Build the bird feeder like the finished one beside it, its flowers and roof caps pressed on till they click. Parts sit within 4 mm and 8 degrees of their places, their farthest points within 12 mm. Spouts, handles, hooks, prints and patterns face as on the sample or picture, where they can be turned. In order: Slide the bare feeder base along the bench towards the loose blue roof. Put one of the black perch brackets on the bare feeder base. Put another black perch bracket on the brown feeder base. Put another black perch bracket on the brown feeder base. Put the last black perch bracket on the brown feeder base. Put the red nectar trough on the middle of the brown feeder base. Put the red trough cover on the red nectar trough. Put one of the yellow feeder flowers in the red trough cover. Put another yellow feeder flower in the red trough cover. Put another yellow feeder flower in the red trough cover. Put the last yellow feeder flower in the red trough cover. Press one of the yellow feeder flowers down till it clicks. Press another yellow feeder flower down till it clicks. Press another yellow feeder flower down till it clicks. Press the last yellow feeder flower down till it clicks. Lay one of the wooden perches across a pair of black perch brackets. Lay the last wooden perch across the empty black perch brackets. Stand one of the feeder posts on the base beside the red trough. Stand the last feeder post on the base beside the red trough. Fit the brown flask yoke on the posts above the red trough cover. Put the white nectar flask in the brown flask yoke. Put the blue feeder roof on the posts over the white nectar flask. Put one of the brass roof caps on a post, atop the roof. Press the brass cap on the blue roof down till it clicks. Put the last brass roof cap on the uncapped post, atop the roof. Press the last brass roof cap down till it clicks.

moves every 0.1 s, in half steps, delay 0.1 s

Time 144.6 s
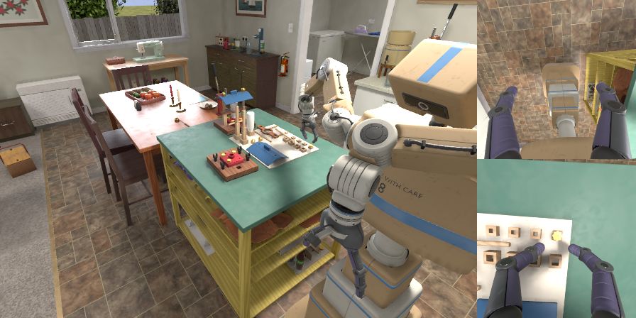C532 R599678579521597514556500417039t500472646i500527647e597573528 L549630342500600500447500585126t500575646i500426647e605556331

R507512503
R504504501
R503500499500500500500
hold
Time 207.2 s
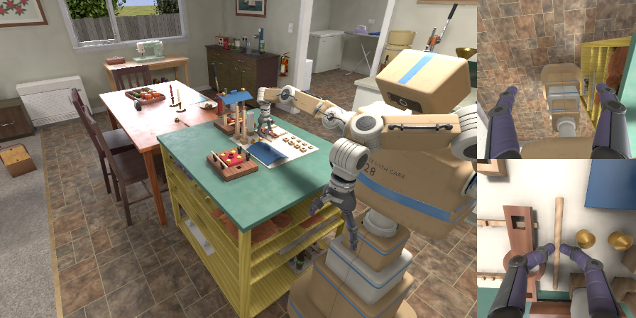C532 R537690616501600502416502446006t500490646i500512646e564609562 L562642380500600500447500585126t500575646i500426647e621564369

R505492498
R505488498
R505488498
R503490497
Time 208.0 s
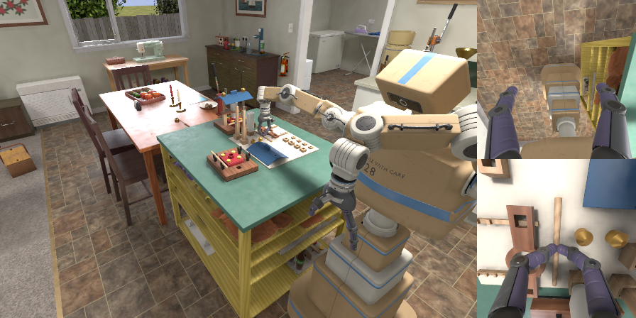C532 R537688616501600502416502446000t500493645i500507645e564607562 L562641380500600500447500585126t500575646i500426647e621564369

R505496498t500502501i500498501
Rt500501499i500497499
Rt500505498i500492497
Rt500504498i500494497
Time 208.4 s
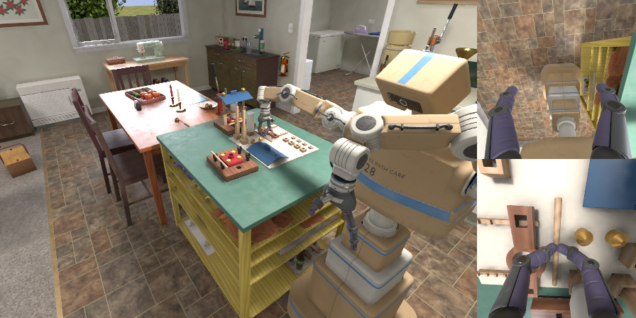C532 R537688616501600502416502446000t500493646i500508647e564607562 L562641380500600500447500585126t500575646i500426647e621564369

hold
Rt500506498i500492497
Rt500504498i500494497
Rt500498499i500501499
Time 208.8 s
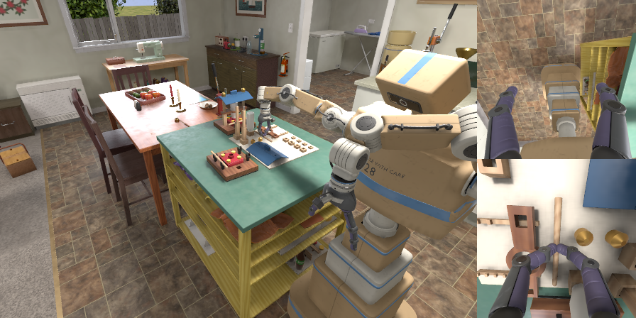C532 R537688616501600502416502446000t500494646i500507646e564607562 L562641380500600500447500585126t500575646i500426647e621564369

Rt500491500i500507500
Rt500490500i500509500
hold
hold
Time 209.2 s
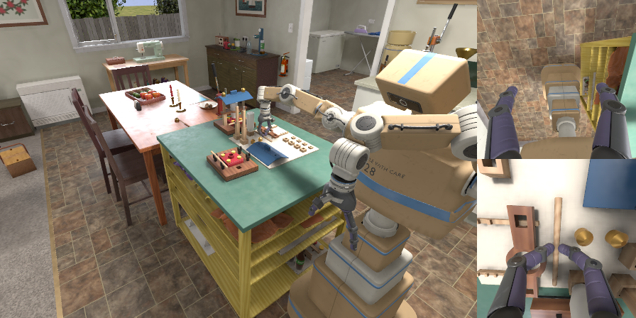C532 R537688616501600502416502446009t500487646i500512646e564607562 L562641380500600500447500585126t500575646i500426647e621564369

hold
hold
R505500498
R505504498498500499500
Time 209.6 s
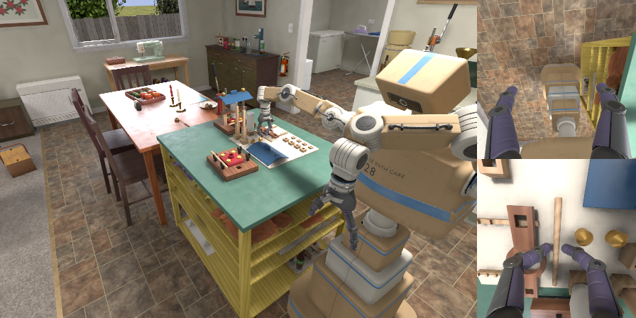C532 R537688616501600502416502446016t500483646i500516646e564607562 L562641380500600500447500585126t500575646i500426647e621564369

R505506498
R505504498
R503502497
R505500498
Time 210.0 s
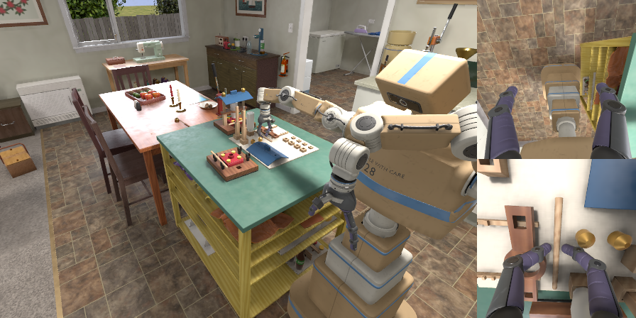C532 R537689616501600501416502446016t500483646i500516646e563609562 L562641380500600500447500585126t500575646i500426647e621564369

hold
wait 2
Rt500504500i500496500
hold
R503496497t500504500i500496500
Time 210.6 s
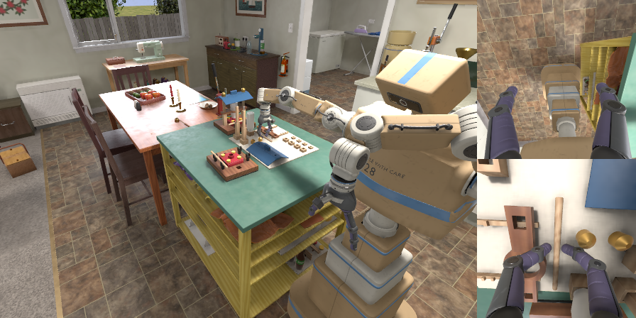C532 R537690616501600501416502446015t500484646i500515646e563610562 L562641380500600500447500585126t500575646i500426647e621564369

Rt500504500i500496500
Rt500504500i500496500
Rt500501499i500498499
Rt500503498i500494497
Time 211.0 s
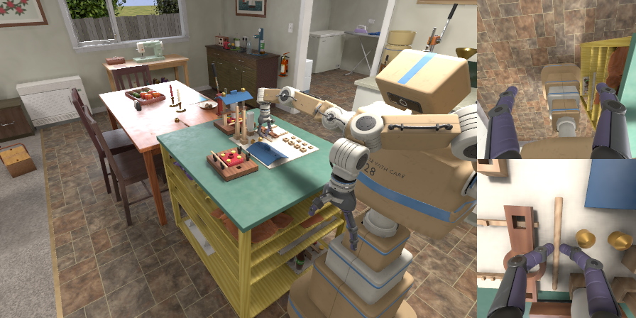C532 R537689616501600501416502446007t500488646i500512647e563610562 L562641380500600500447500585126t500575646i500426647e621564369

hold
R506498496t500504499i500494498
R509498493
R513496490
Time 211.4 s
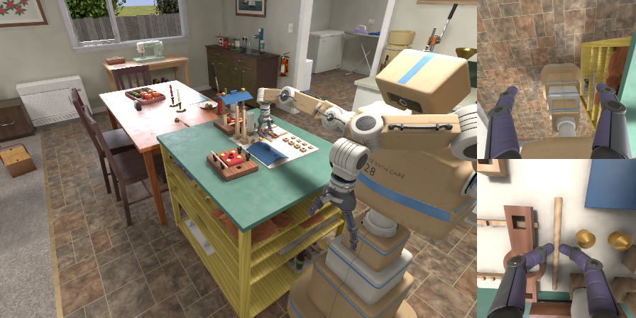C532 R537690616501600501416502446006t500488646i500511646e563610562 L562642380500600500447500585126t500575646i500426647e621564369

R517496485
R521498478
R524498471
R528498462
